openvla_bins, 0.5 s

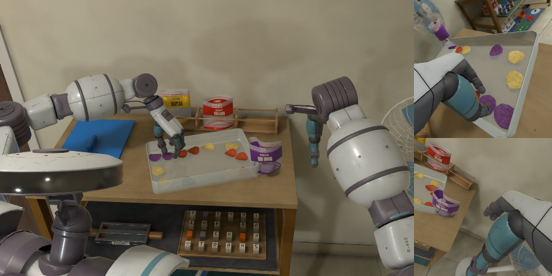R 301 21 1197, 4 82 58, 18 -57 80, 119, tips 21 -14 152, 30 130 154, 6 130 155. L -132 48 1525, -2 80 60, -86 -32 40, 12, tips 22 -35 153, 23 -81 155, 8 -54 93. Camera 947, -4 -82 -58

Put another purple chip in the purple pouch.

128 128 128 128 128 128 255 128 128 128 128 128 128 128 128 128 128 132 131 128 128 128 25 128 128 128 128 128 128 128 128 128
